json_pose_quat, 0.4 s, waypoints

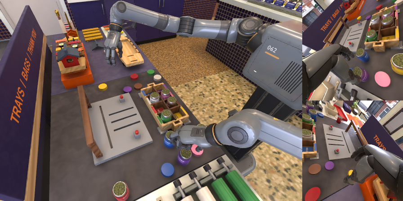R 654 -501 190, 0 1 -100, 72 70 1, 69, tips 17 4 124, 27 89 125, 6 89 124, -13 40 67. L 561 47 113, 1 -1 -100, -67 74 -1, 68, tips 17 -4 124, 27 -89 125, 6 -89 124, -13 -40 67. Base. Camera 791 221 620, -30 -62 -73, -90 43 1
{"right": {"position": [0.654, -0.501, 0.190], "rotation": [0.001, 0.389, 0.921, 0.005], "gripper": 0.069, "thumb": [0.017, 0.004, 0.124], "index": [0.027, 0.089, 0.125], "middle": [0.006, 0.089, 0.124], "ring": [-0.013, 0.040, 0.067]}, "left": {"position": [0.561, 0.047, 0.113], "rotation": [0.002, -0.360, 0.933, -0.006], "gripper": 0.068, "thumb": [0.017, -0.004, 0.124], "index": [0.027, -0.089, 0.125], "middle": [0.006, -0.089, 0.124], "ring": [-0.013, -0.040, 0.067]}, "base": [0.000, 0.000, 0.000]}

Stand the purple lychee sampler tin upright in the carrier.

{"left": {"position": [0.566, 0.063, 0.099], "rotation": [0.001, -0.360, 0.933, -0.003], "gripper": 0.069, "ring": [-0.013, -0.040, 0.066]}}
